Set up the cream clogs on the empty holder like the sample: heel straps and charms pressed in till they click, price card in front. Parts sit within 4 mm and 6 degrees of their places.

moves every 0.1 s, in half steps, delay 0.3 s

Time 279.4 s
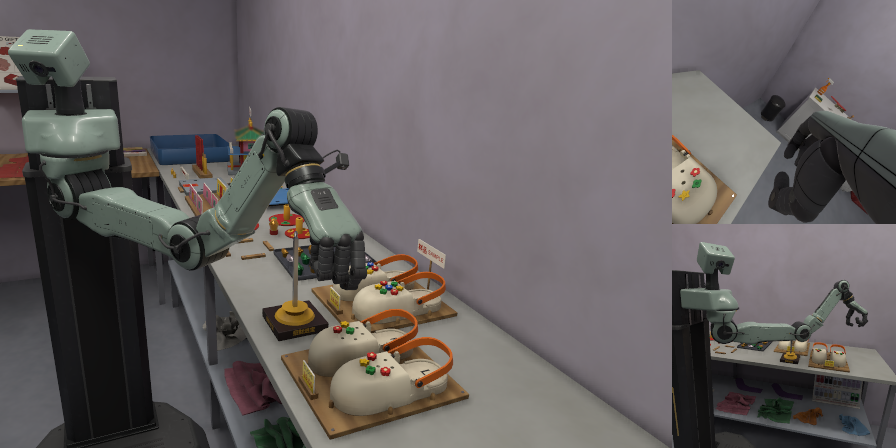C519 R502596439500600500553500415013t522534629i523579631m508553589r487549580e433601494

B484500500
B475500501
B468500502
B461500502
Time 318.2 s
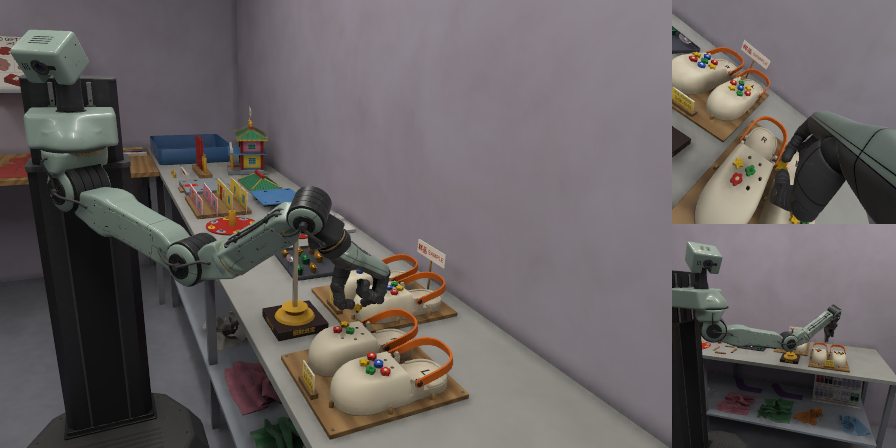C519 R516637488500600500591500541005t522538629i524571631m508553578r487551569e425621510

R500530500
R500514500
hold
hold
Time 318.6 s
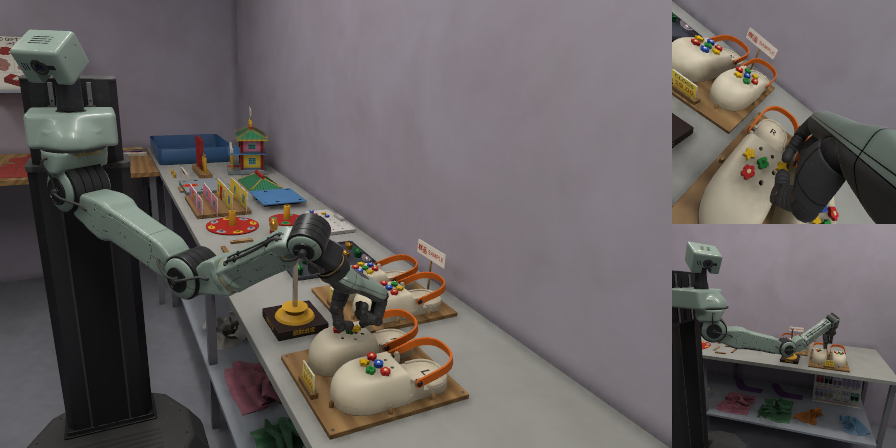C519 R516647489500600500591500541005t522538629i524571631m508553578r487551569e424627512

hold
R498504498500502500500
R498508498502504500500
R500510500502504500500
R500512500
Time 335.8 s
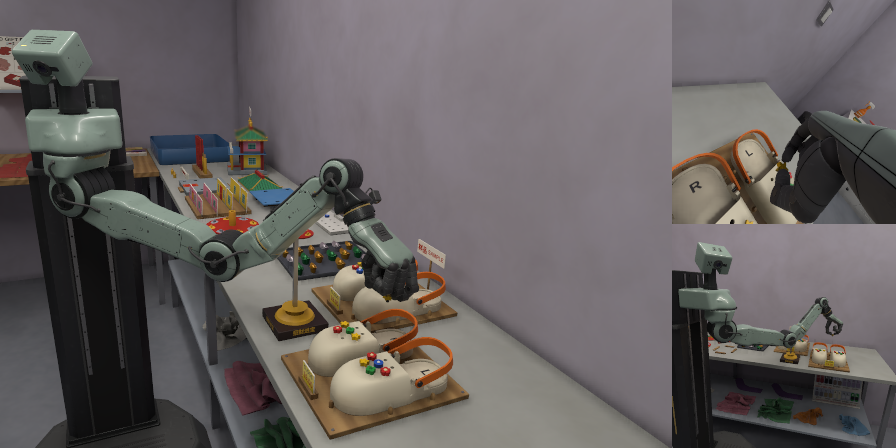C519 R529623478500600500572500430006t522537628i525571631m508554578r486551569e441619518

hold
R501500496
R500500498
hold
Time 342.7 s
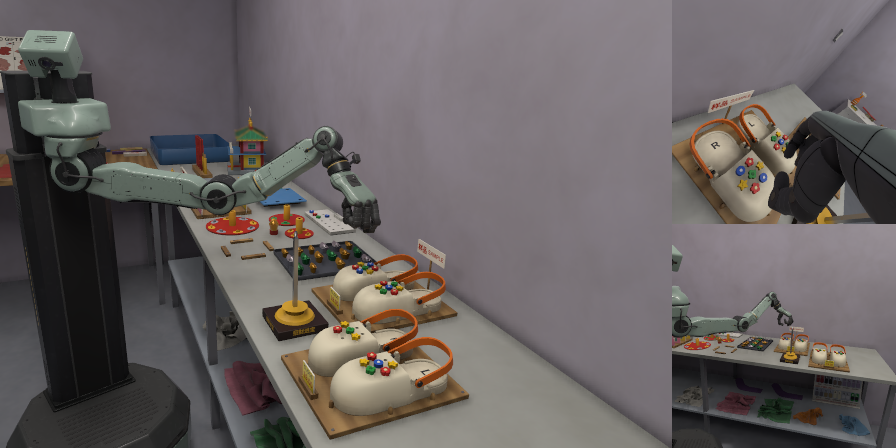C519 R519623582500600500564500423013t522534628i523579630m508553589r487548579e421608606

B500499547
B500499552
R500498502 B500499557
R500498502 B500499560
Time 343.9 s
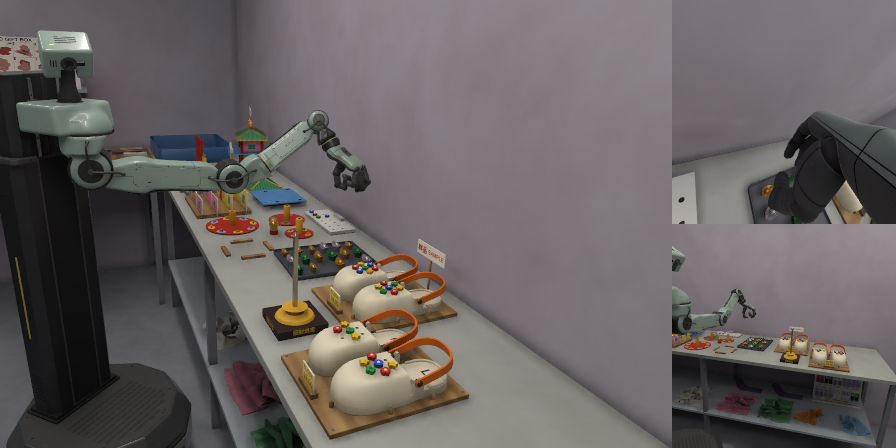C519 R512623689500600500593500463013t522534628i523579630m508553589r487548579e414607665

B500499543
R500500498 B500499536
B501499529
R501498496 B501499521
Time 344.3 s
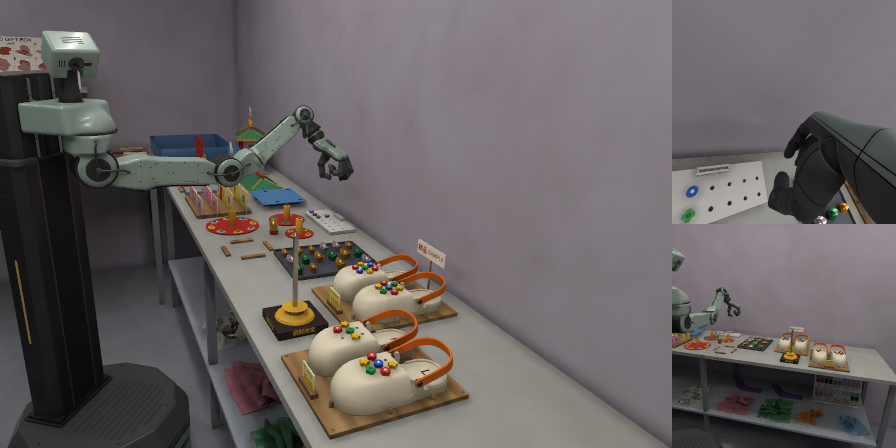C519 R498623722500600500598500479013t522534628i523579630m508553589r487548579e406607681

R503500496 B501499513
R503500496
hold
hold
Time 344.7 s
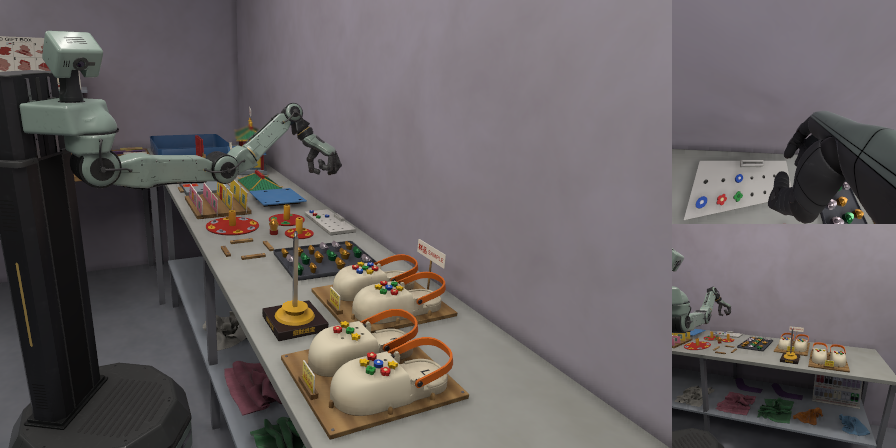C519 R490623737500600500599500487013t522534628i523579630m508553589r487548579e402608687

hold
hold
R496532501500508500500 B500500500
R492566500500516500500
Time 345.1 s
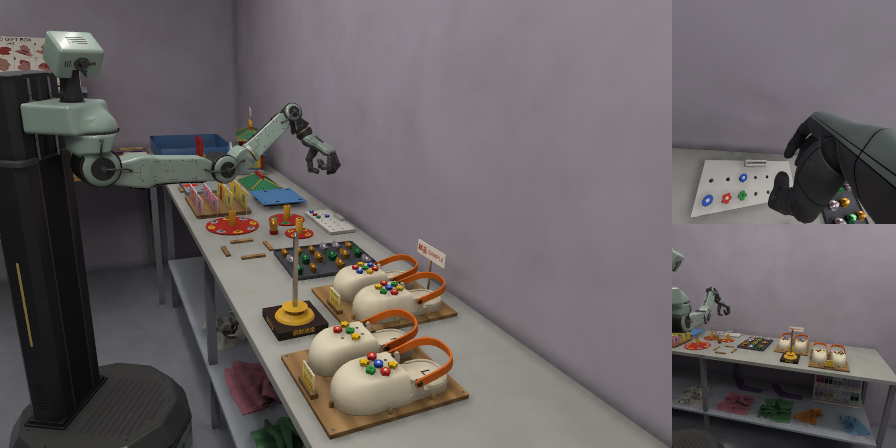C519 R490623737500600500599500487013t522534628i523579630m508553589r487548579e402608687

R491586502500520500500
R491590502500520500500
R492592500500518500500
R494590501500514500500
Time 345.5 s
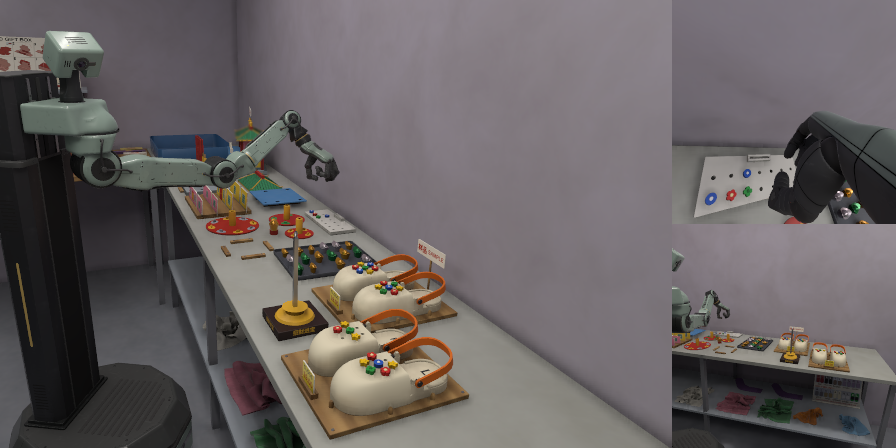C519 R488635738500600500597500477013t522534628i523579630m508553589r487548579e400615688

R496582501500510500500
R496570501
R498552500500502500500
R500534500
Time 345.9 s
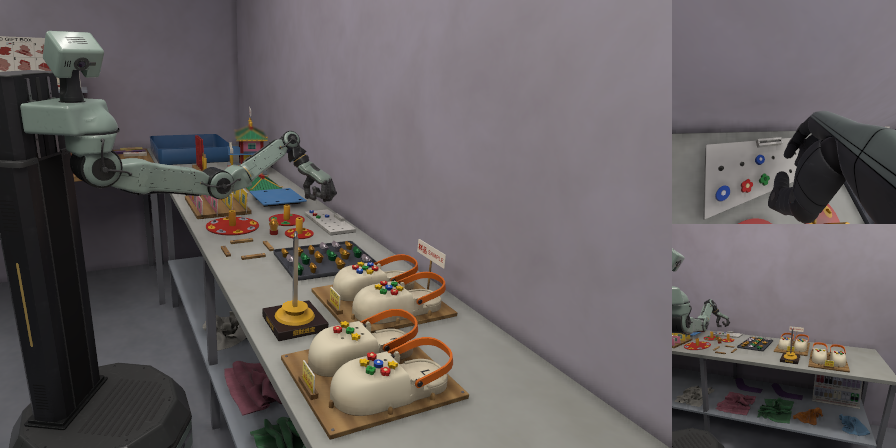C519 R487655738500600500594500467013t522534628i523579630m508553589r487548579e397624687

R500516500
hold
R500500500
hold
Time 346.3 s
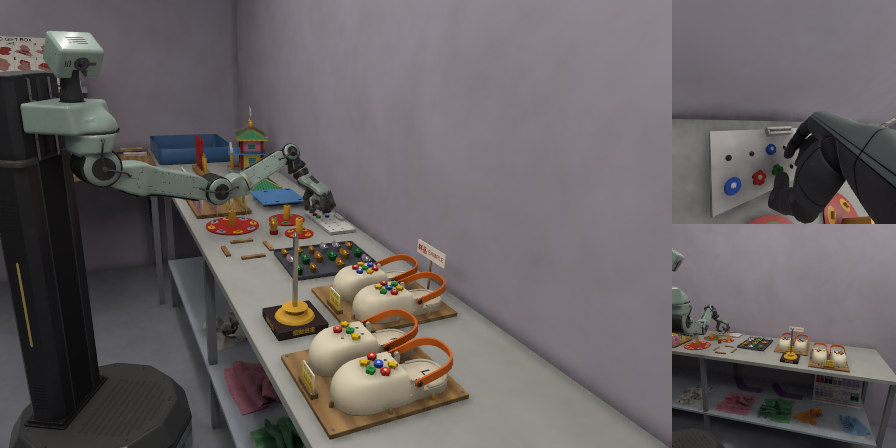C519 R487664738500600500594500466013t522534628i523579630m508553589r487548579e396628687

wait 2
R500506498
R498512498
R498516498
R500514500498500500500
R500510500
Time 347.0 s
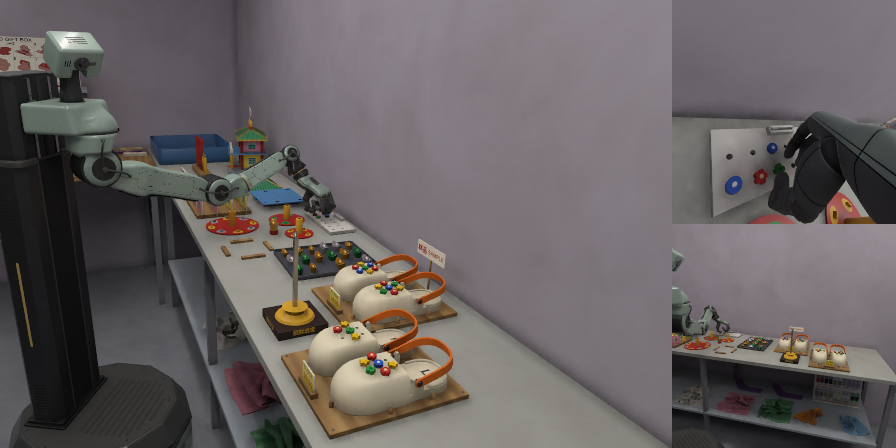C519 R487665738500600500594500466013t522534628i523579630m508553589r487548579e396629686

hold
hold
R500498498t500502500i500499500
Rt500505500i500495500
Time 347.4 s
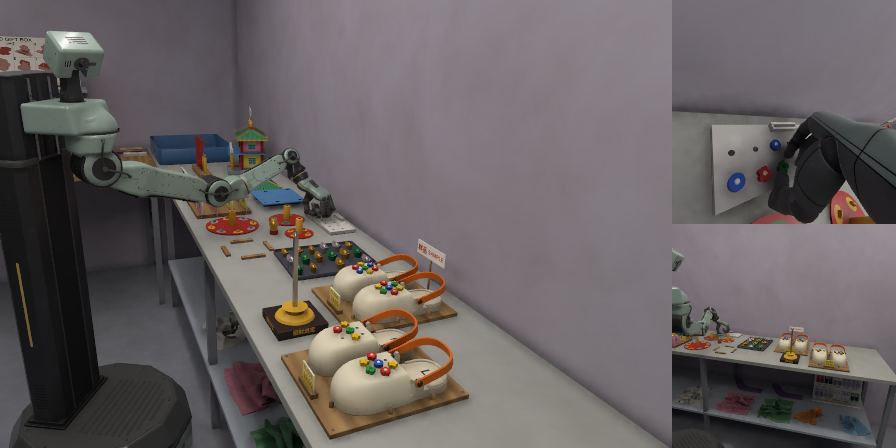C519 R486667738500600500594500466013t522534628i523579630m508553589r487548579e395629687

hold
Ri501495500
Ri501495500
Rt500501500i501495500
Rt500502500i500495500
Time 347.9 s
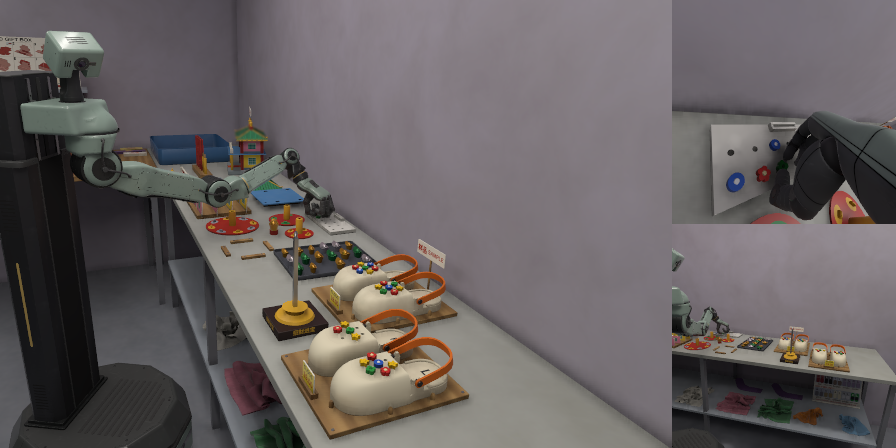C519 R487667738500600500594500466006t522538629i524574630m508553589r487548579e395629686

Rt500502500i500495500
Rt500499500i500499500
Rt500502498i500498498m500500498r500500498
R500500500i501498498m500499496r500500496
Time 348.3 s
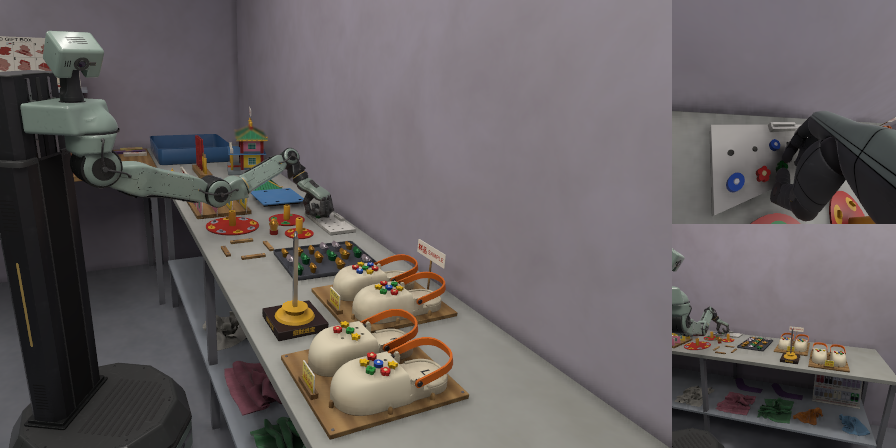C519 R487667738500600500594499466003t522539629i524570631m508553589r487548579e395629686

R500494500t501505498i501496498
R500484500m500500496r500500496
R500472500m500500496r500500497
R498466500t500504499m500500496r500500497
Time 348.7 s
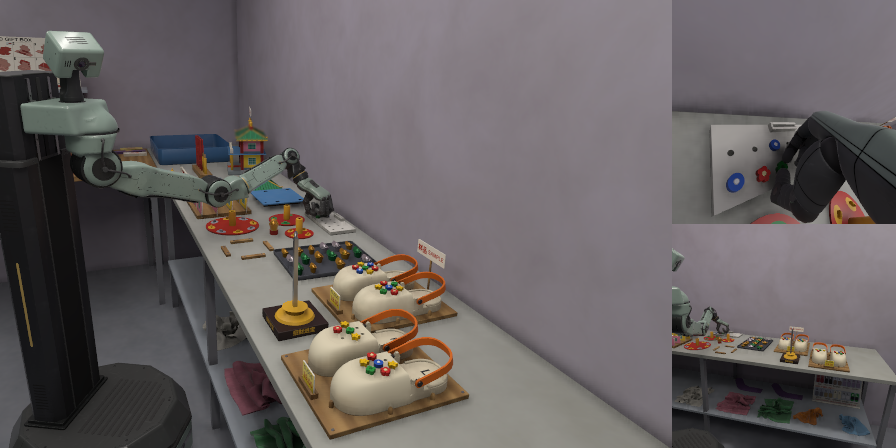C519 R487667738500600500594500466003t522539628i525569630m508552586r487548576e396629687

R500478500m500500496r500501497
R500492500
Rm500501497r500501498
hold
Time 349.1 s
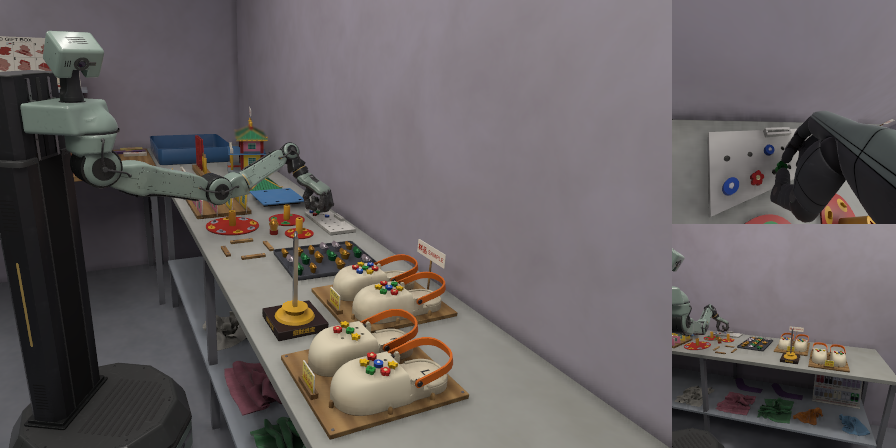C519 R486661738500600500594499466003t522539629i525569630m508552581r487549572e396627687

R500498500500498500500r500502498
R498490502500488500500
R497480505500480500500
R496470507500472500500
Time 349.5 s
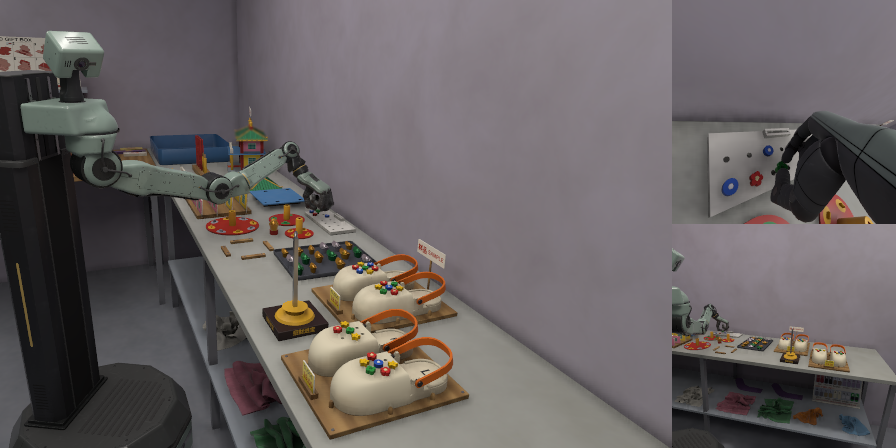C519 R486661738500600500594499466003t522539629i525569630m508553578r487550570e396627687

R496466507500468500500
R494466509502466500500
R496464509502466500500
R496466509500468500500
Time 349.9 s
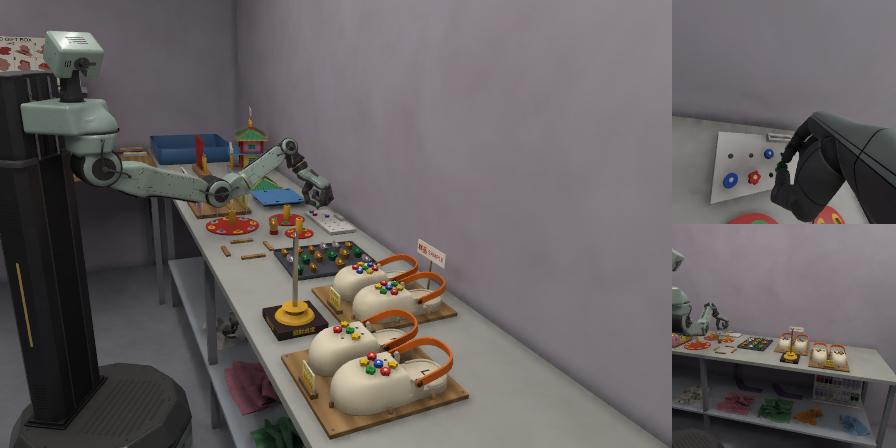C519 R486655739501600499599499486003t522539629i525569630m508553578r487551569e396630685

R496466509500468500500
R496464509500466500500
R496464507500466500500
R496464507502466502500
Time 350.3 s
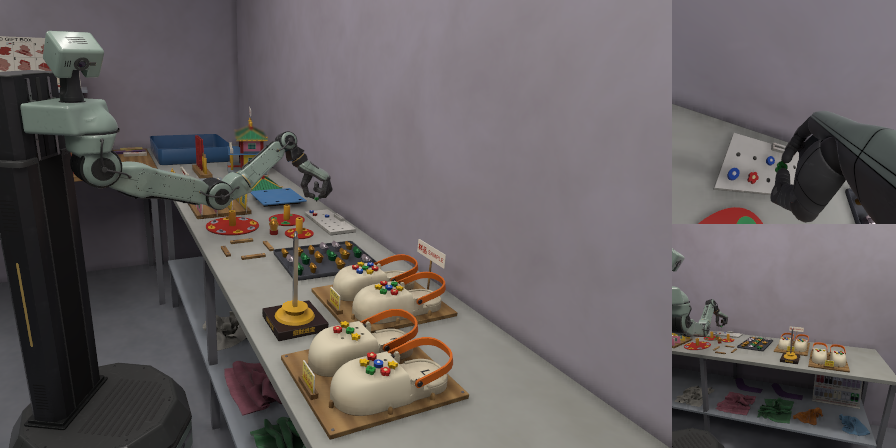C519 R485647742501600500599499512003t522539629i525569630m508553578r487551569e398630683

R494466509502468502500
R494466509500468500500
R496466509500466500500
R496466507502468500500
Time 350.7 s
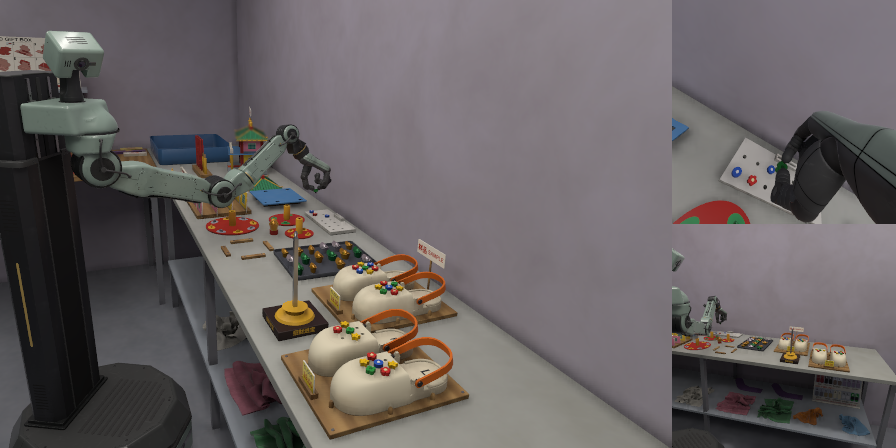C519 R484639744500600500593500537003t522539629i525569630m508553578r487551569e401627682

R497470505502470500500
R497474505502476502500
R497480505500482502500
R497488504500490500500
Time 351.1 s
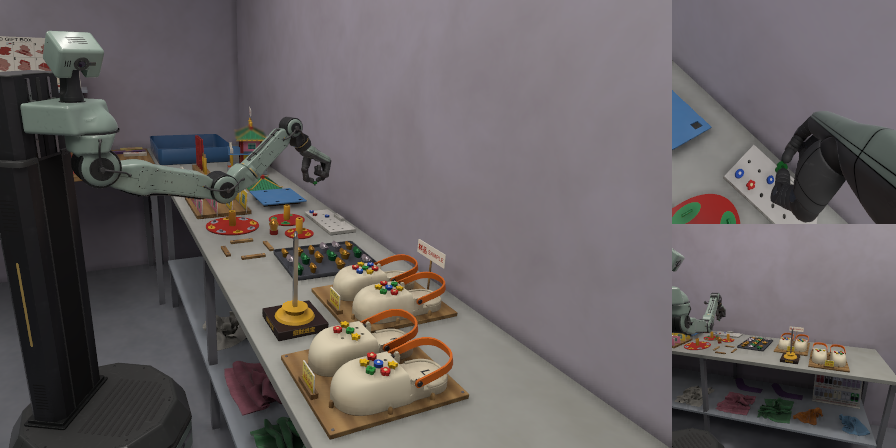C519 R483632745501600500580499559003t522539629i525569630m508553578r487551569e404622680

hold
hold
hold
hold
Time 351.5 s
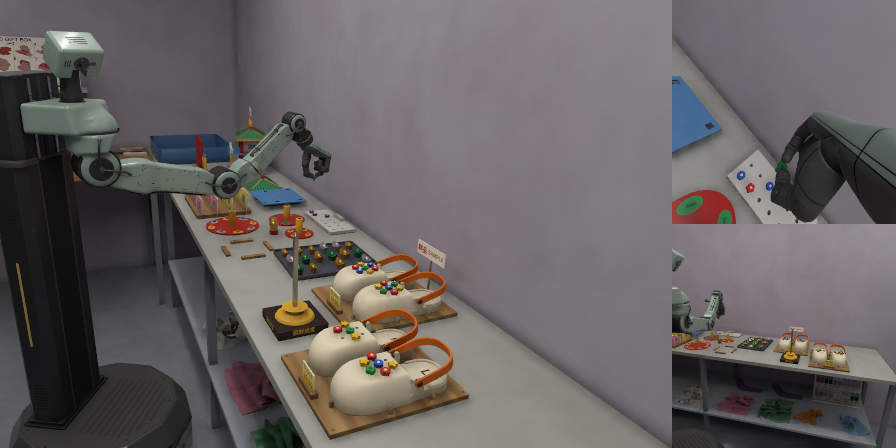C519 R482629746500600500575500566003t522539629i525569630m508553578r487551569e405619680

hold
B500500496
B500500489
B500500480
R503500496 B500500472
B500500465
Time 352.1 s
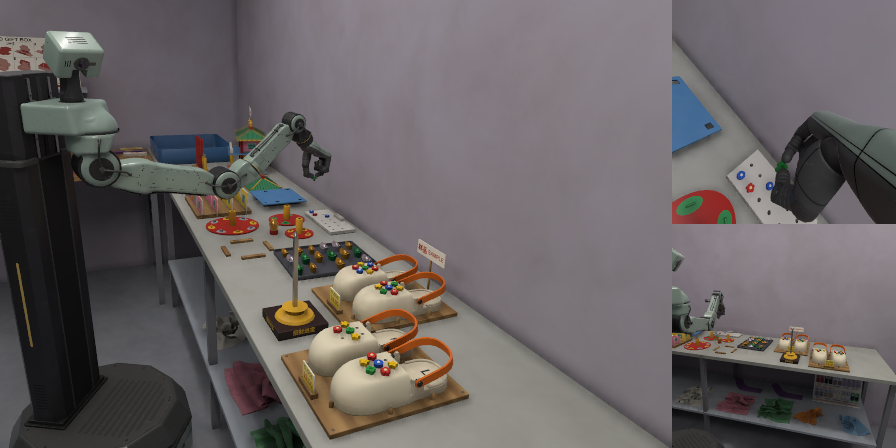C519 R483629745500600500576500565003t522539629i525569630m508553578r487551569e406619678

B500500459
R500498498t501505498i500497499 B500500453
B500500447
R501500496 B500500443
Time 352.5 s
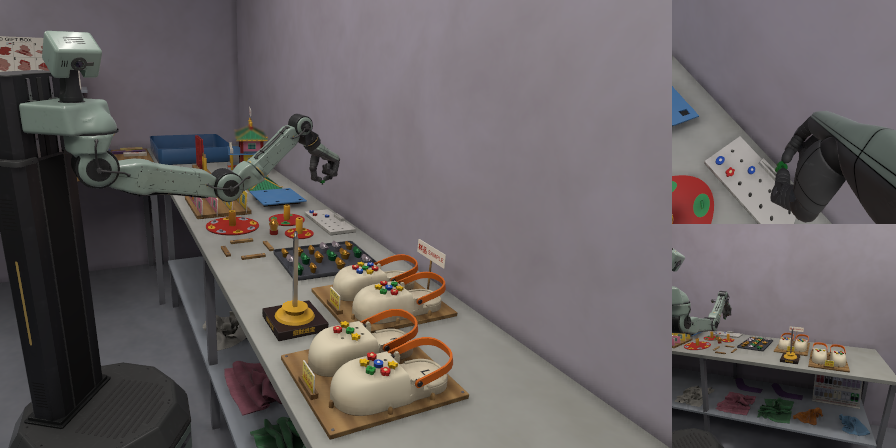C519 R494629728500600500581500558003t522539629i525569630m508553578r487551569e412619667

B500500440
B500500437
B499500435
B499500435
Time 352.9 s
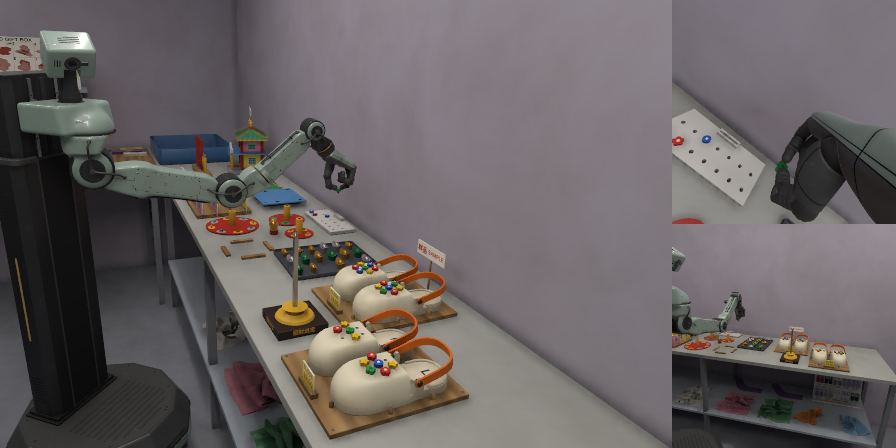C519 R509629694500600500590500544003t522539629i524570631m508553578r487551569e418619648

B500500435
B500500437
B500500439
B500500442
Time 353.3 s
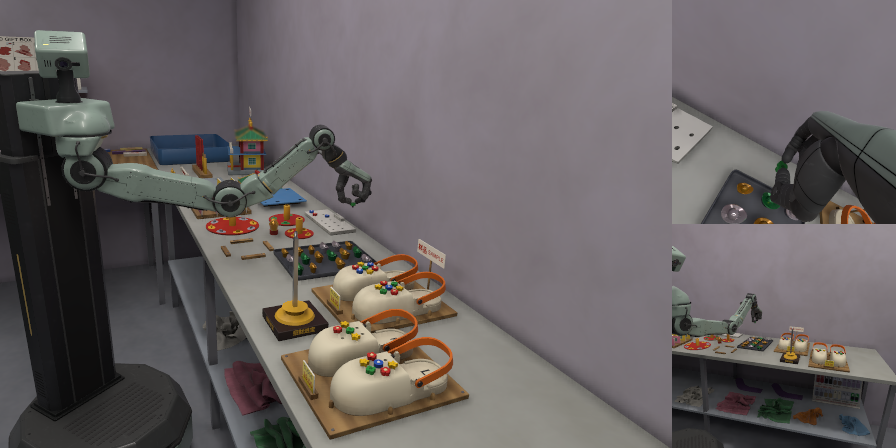C519 R520629652500600500597500525003t522539629i524570631m508553578r487551569e421619625

B500500446
B500500452
R500500502 B500500458
B500500464
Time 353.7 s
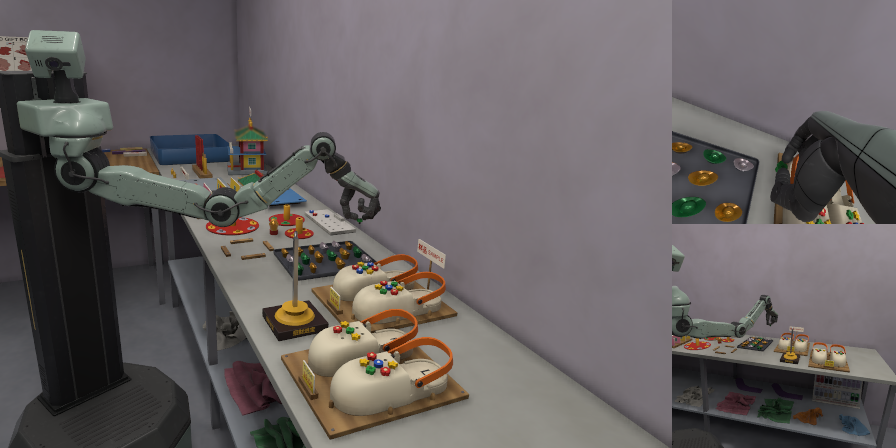C519 R521629611500600500600500506003t522539629i524570631m508553578r487551569e419619604

B500500471
R500498502 B500500479
B499500487
R501500504 B500500494
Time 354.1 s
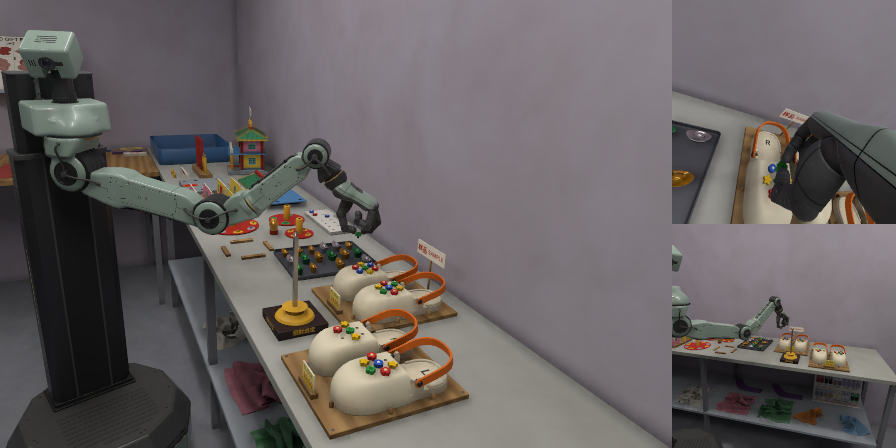C519 R518629584500600500600500493003t522539629i524570631m508553578r487551569e417619591

B505500495
B514500491
B525499484
B536499477
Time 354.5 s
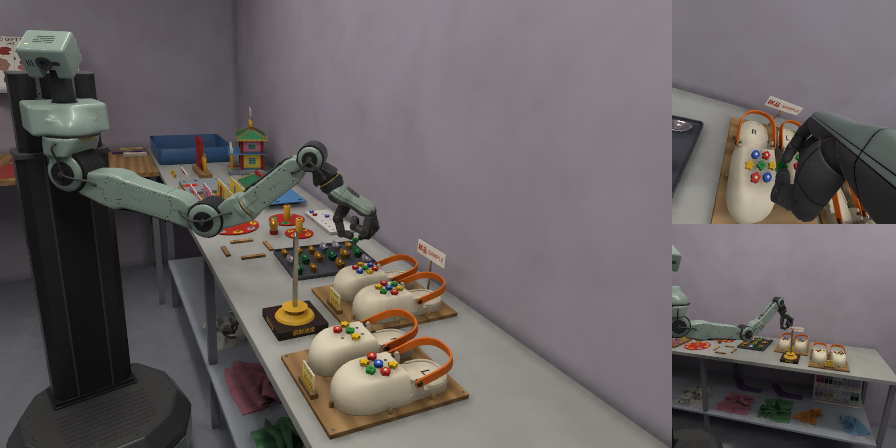C519 R517629578500600500599500490003t522539629i524570631m508553578r487551569e416619588

R502502492 B544499473
B550499469
R498500498 B554498465
B556498463
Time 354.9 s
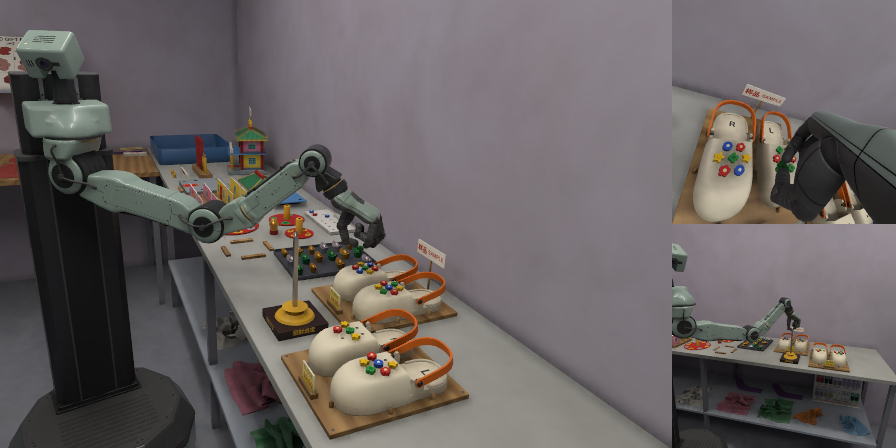C519 R521629554500600500599500484003t522539629i524570631m508553578r487551569e422619568

B555498464
B552498465
B548498468
B542499473
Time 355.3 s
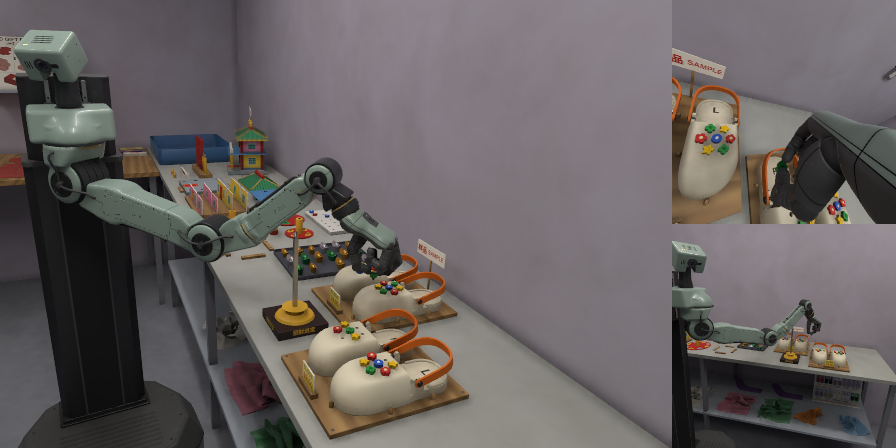C519 R526629510500600500596500473003t522539629i524570631m508553578r487551569e429619534

B533499479
B522499484
R501496506 B511500492
hold
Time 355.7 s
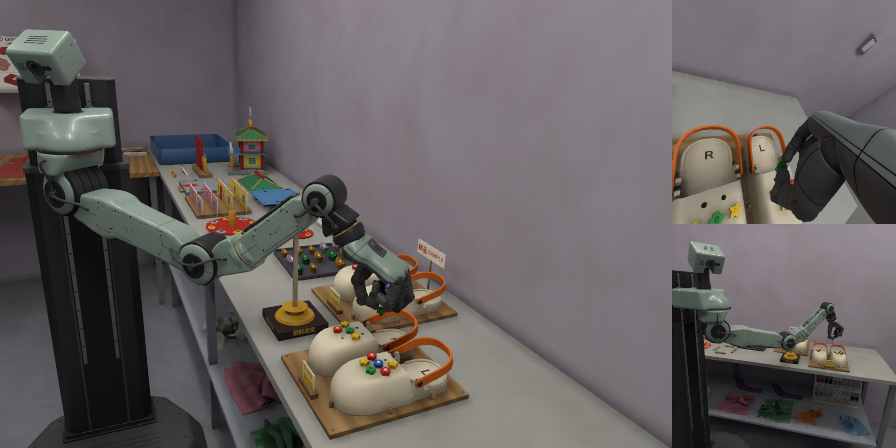C519 R526629473500600500593500464003t522539629i524570631m508553578r487551569e432619508

hold
hold
hold
hold
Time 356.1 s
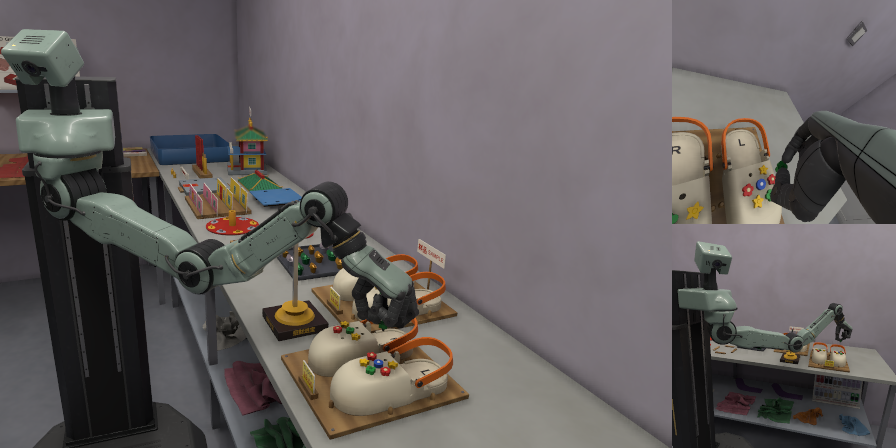C519 R526629466500600500593500462003t522539629i524570631m508553578r487551569e432619505

Rt500504498i501496498
hold
hold
R510528512500498500500
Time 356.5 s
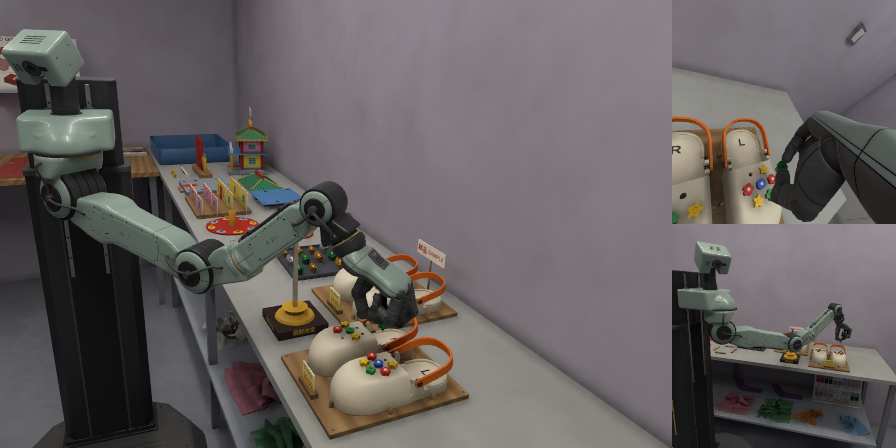C519 R526629465500600500592500462003t522539629i524570631m508553578r487551569e432619505

R517558524500496500500
R516570522
R510566512
R505552505
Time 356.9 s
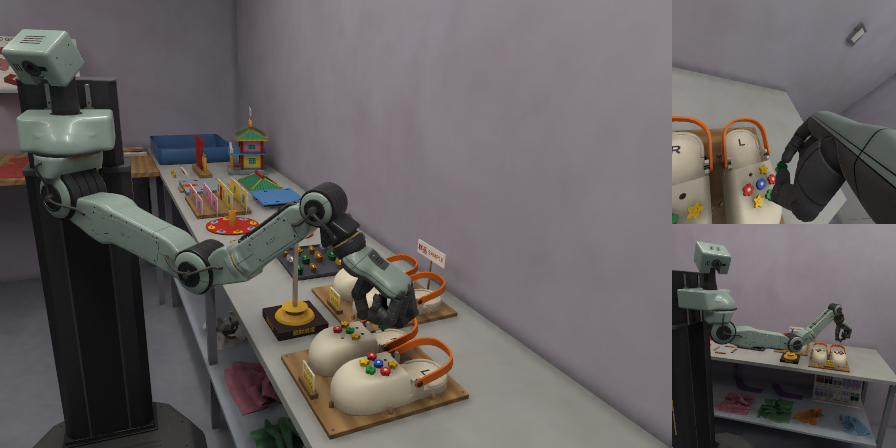C519 R527633467500600500593500463003t522539629i525570631m508553578r487551569e432623507

R502536502
R500518500
hold
hold
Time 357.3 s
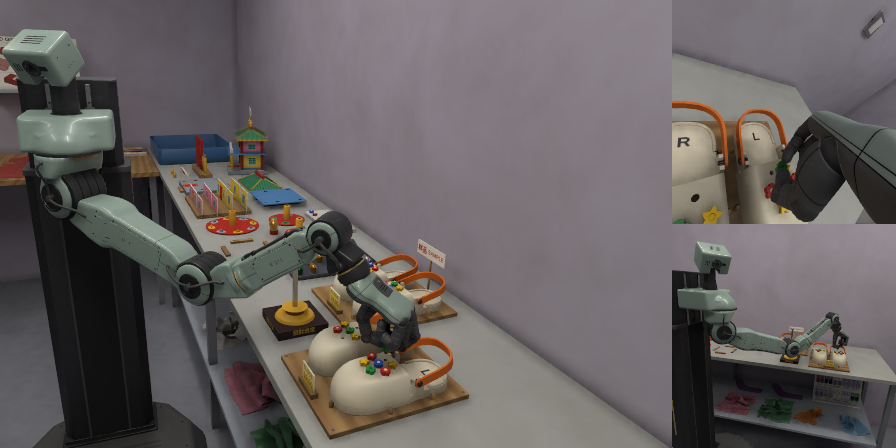C519 R529646469500600500593500463003t522539629i525570631m508553578r487551569e430629509

hold
R499502504
R499506506
hold
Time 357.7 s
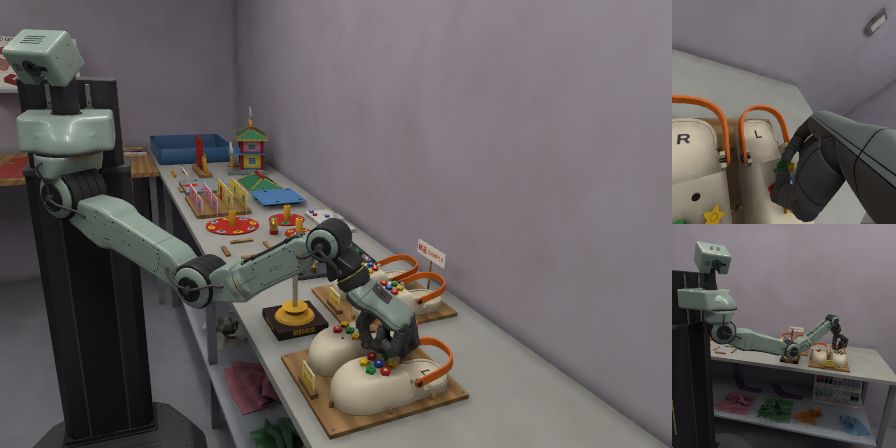C519 R529648469500600500593500463003t522539629i525570631m508553578r487551569e430630509

R500502500
R500506500
R500508500
R500506500
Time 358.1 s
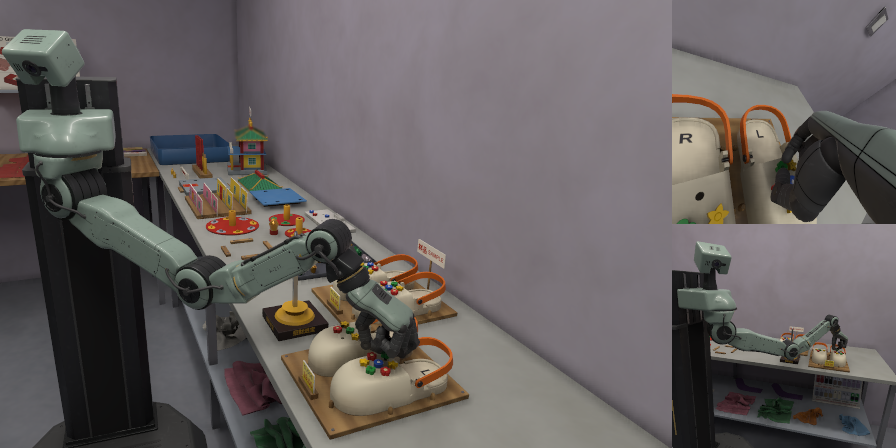C519 R529649470500600500593500463003t522539629i525570631m508553578r487551569e430631509

hold
hold
hold
hold
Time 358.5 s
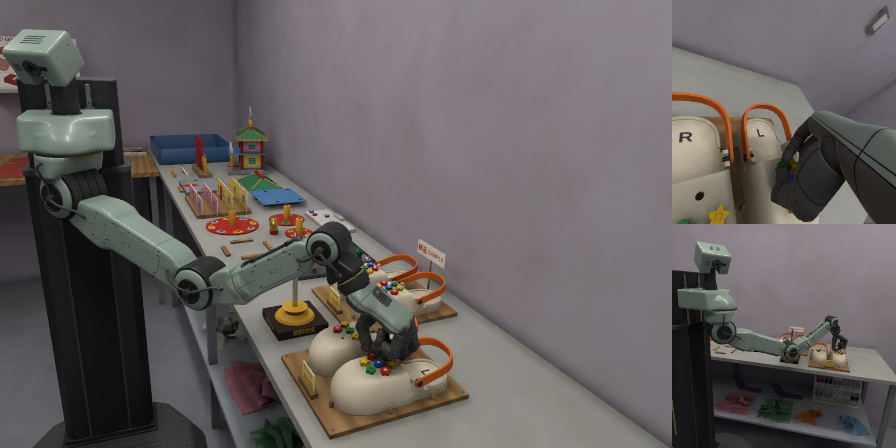C519 R529650470500600500593500463003t522539629i525570631m508553578r487551569e430632509

hold
Rt500503499i500497498
Rt500501500i500499500
Rt500499500i500501500
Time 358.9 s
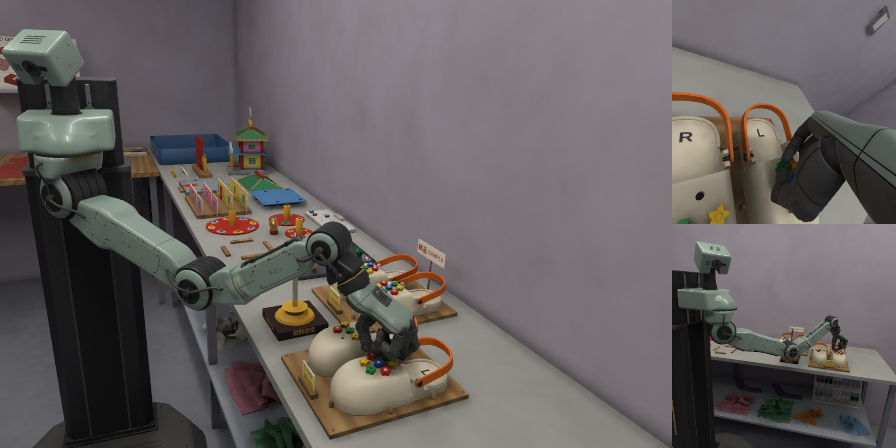C519 R529650470500600500593500463003t522539629i525570631m508553578r487551569e430632509

hold
Rt500498500i500502500
Rt500498500
Rt500495500i500504500
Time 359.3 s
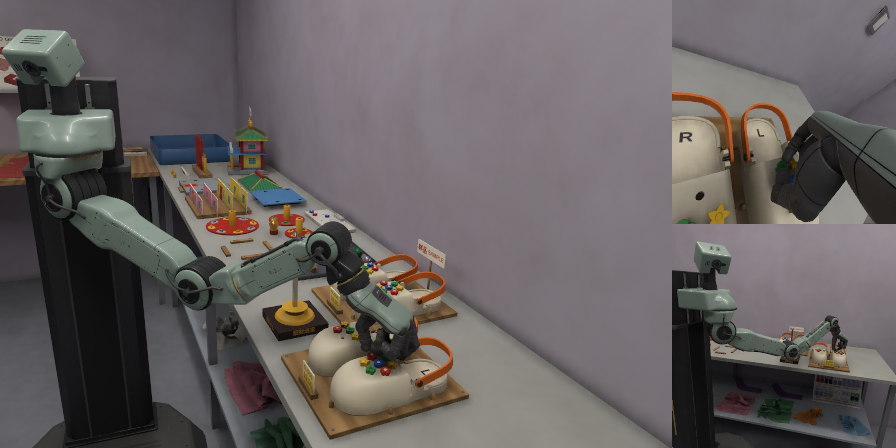C519 R529650470500600500593500463004t522539629i524570631m508553578r487551569e430631509

Rt500494501i500504500
Rt500494501
hold
R498496500t500495500i499504500m500499503r500499503
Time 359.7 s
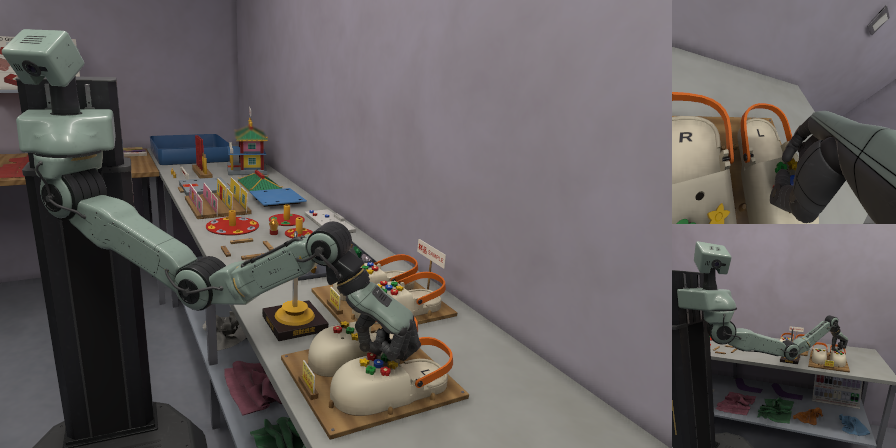C519 R529650470500600500593500463009t522535628i524574631m508553578r487551569e430631509

R498474502m500499507r500499506
R493450505t500499500m500500507r500498508
R476440517t500503500m500500507r500499506
R464446527500502500500t500504500i500500499r500499504
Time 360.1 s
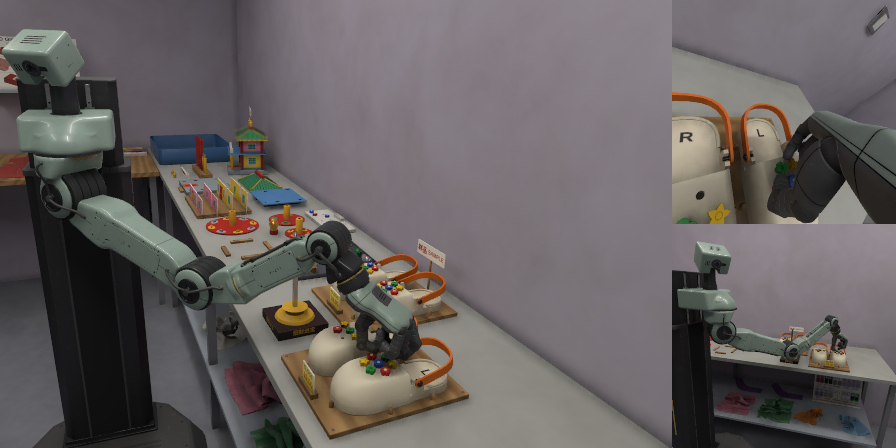C519 R529648470500600500593500463016t522529629i524578631m508552582r487550572e430631509

R463464529m500500503r500499503
R470480524502502500500
R483492513t500501500
hold
